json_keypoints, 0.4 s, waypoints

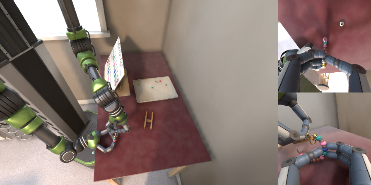R 441 -118 33, 95 29 -8, 28 -95 -14, 7, tips 0 -13 129, 12 12 130, -12 11 130. L 433 -78 69, -8 -22 -97, 99 8 -10, 1, tips 0 9 129, 12 -6 129, -12 -11 131. Base. Camera 625 -303 732, -20 61 -77, 94 35 2
{"right": {"points": [326.5, -153.4, 43.1, 437.2, -105.7, 35.3, 444.7, -131.2, 31.4], "thumb": [0.0, -12.6, 129.3], "index": [11.5, 11.6, 130.3], "middle": [-11.5, 11.3, 130.3]}, "left": {"points": [441.7, -51.7, 185.3, 442.8, -77.6, 67.7, 422.3, -79.2, 69.7], "thumb": [0.0, 9.5, 129.3], "index": [11.5, -6.0, 129.2], "middle": [-11.5, -10.6, 130.7]}, "base": [0.0, 0.0, 0.000]}

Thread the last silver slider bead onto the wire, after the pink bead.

{"right": {"points": [326.6, -153.2, 43.1, 436.3, -102.3, 35.8, 445.6, -134.3, 30.9], "thumb": [0.0, -16.7, 129.4], "index": [11.5, 15.9, 130.1], "middle": [-11.5, 15.2, 130.2]}, "left": {"points": [441.7, -51.9, 184.6, 442.6, -77.8, 67.0, 422.3, -79.4, 69.0], "thumb": [0.0, 6.5, 127.9], "index": [11.5, -6.3, 129.1], "middle": [-11.5, -5.5, 127.7]}, "base": [0.0, 0.1, 0.000]}
